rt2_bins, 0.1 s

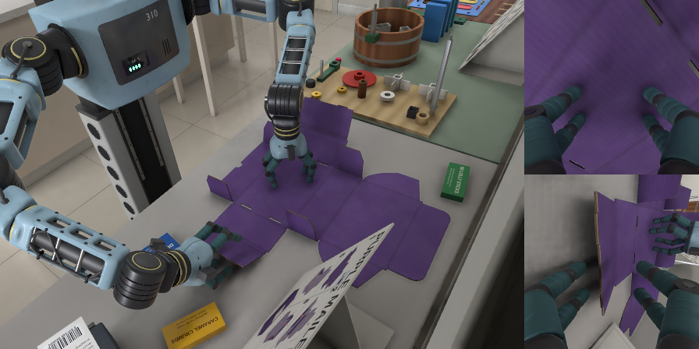R 507 -216 843, -4 80 -60, -2 60 80, 55, tips 18 -36 131, 19 35 131, -19 36 131, -19 -35 131. L 475 59 817, 0 0 -100, 70 71 0, 68, tips 19 43 131, 19 -41 131, -19 -40 131, -19 47 131. Base. Camera 903 -520 1486, -49 55 -67, 79 61 -8

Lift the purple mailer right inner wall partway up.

0 128 132 130 128 128 128 128 128 128 128 128 128 128 128 128 128 128 128 128 128 128 128 128 128 128 79 128 128 128 128 128 128 128 128 128 128 128 128 128 128 128
